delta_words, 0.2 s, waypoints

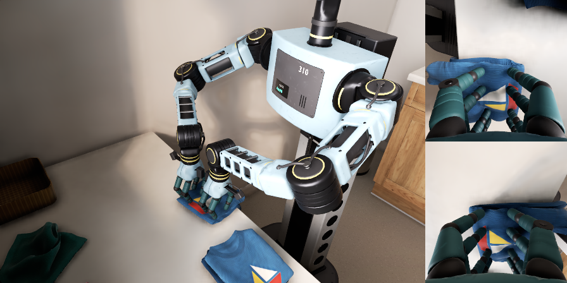R -49 733 776, 3 100 -3, 68 0 73, 36, tips 19 -26 131, 19 26 131, -19 27 131, -19 -26 131. L 30 735 712, -3 100 3, -68 0 -73, 36, tips 19 26 131, 19 -27 131, -19 -26 131, -19 26 131. Base. Camera 759, 1 56 83, 100 -3 0

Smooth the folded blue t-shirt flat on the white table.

R left 2 down 2 near 2 cw 2 open 1t500499500i500500500m500500500r500500500 L left 6 down 2 near 6 cw 2 open 1t499500501i500500500m500501500r500500500 B500500500
